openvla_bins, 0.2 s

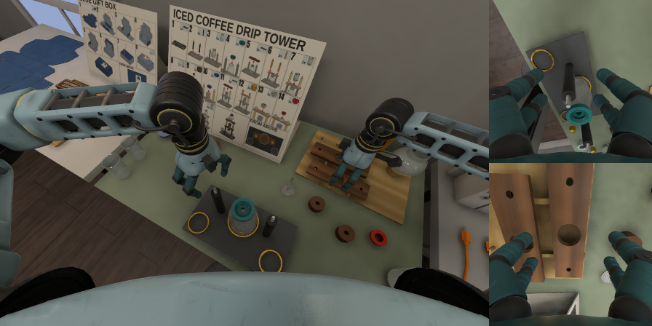R 303 25 588, 0 53 85, -50 74 -46, 91, tips 18 -54 131, 19 53 131, -19 54 131, -19 -53 131. L -92 36 459, 1 54 84, 71 -60 37, 62, tips 19 39 131, 19 -39 131, -19 -39 131, -19 39 131. Base. Head 0 58. Camera 1335, 0 -53 -85

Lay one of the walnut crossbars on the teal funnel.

128 128 128 128 129 129 208 128 128 128 128 128 128 128 128 128 128 128 128 94 105 152 129 128 128 142 128 128 128 128 128 128 128 128 128 128 128 128 128 128 128 128 128
